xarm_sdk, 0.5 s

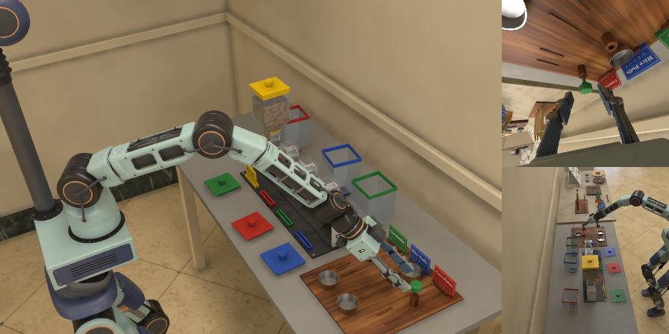R 712 -437 861, 50 -49 -71, 70 71 1, 56. Base. Camera -31 -1219 1945, 32 76 -57, 90 -44 -8
arm.set_servo_cartesian([712.2, -436.7, 861.0, 179.3, 44.7, 134.8])
arm.set_gripper_position(347)
base.move(0.0, 0.0, 0.0)

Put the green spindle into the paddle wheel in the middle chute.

arm.set_servo_cartesian([729.9, -452.5, 835.4, 179.2, 44.7, 134.6])
base.move(-0.1, 0.0, 0.0)
